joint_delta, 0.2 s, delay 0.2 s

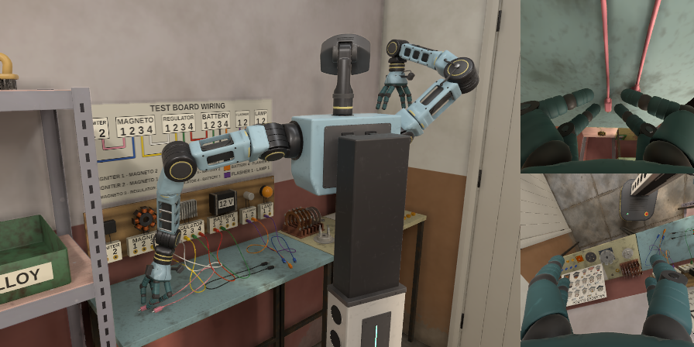R joints 32 140 -4 106 143 -108 -82, 266 -392 625, 0 0 -100, 0 100 0, 112, tips 19 -66 131, 19 66 131, -19 66 131, -19 -66 131. L joints 55 83 -120 85 61 -38 49, 216 603 16, -12 32 -94, -94 -35 0, 29, tips 19 23 109, 19 -23 109, -19 -18 131, -19 18 131. Torso joints 852. Base. Camera -946 686 692, 90 -37 -22, -38 -93 -1

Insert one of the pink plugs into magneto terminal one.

L493488498488501509506501t500501500i500499500m500500500r500500500 B500500500
